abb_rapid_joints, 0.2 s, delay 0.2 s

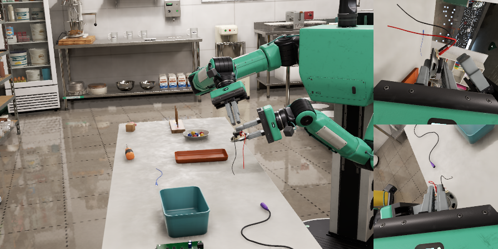R joints 70 37 -61 95 -105 64 31, 714 -97 218, 43 54 -72, 44 -82 -36, 6. L joints 30 -7 -21 97 -143 61 64, 686 -94 167, 57 -76 -31, 18 -25 95, 23. Torso joints 603. Camera 1933 719 606, -74 -62 -26, -63 77 -4
T_ROB_R: MoveAbsJ [70.4,36.5,-60.6,94.8,-105.3,64.0,31.2], vmax, fine, tool0;
T_ROB_R: g_MoveTo 5.8;
T_ROB_L: MoveAbsJ [29.9,-7.0,-20.9,96.6,-143.0,60.7,64.0], vmax, fine, tool0;
T_ROB_L: g_MoveTo 23.0;
Set_torso [602.6];

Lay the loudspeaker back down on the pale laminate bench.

T_ROB_R: MoveAbsJ [74.1,33.8,-62.3,92.4,-107.0,73.8,48.6], vmax, fine, tool0;
T_ROB_R: g_MoveTo 37.8;
T_ROB_L: g_MoveTo 0.9;
